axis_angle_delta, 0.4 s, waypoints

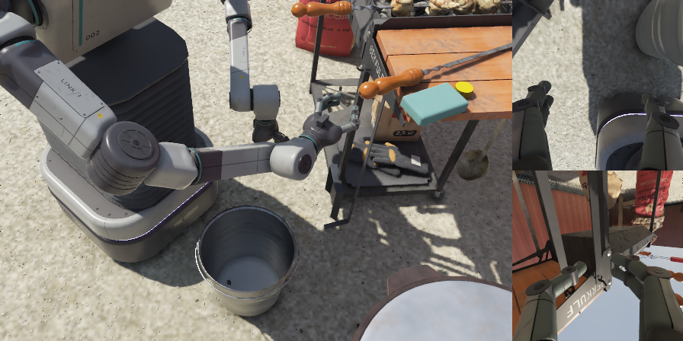R 580 319 598, -7 100 -2, -100 -7 2, 35, tips 0 -25 145, 12 27 146, -12 27 146. L 375 255 306, 0 0 -100, 0 -100 0, 126, tips 0 75 145, 12 -74 147, -12 -74 147. Camera 965 -459 1378, -41 47 -78, 75 66 0

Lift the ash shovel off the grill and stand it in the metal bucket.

right position: -0.2 0.4 0.0; rotation: 0.67 -0.53 0.52 1.6; gripper: 4.2; thumb: 0.0 -0.5 0.0; index: 0.0 0.1 0.0; middle: 0.0 0.2 0.0
left position: 0.0 0.0 0.0; rotation: 0.73 -0.68 0.03 0.1
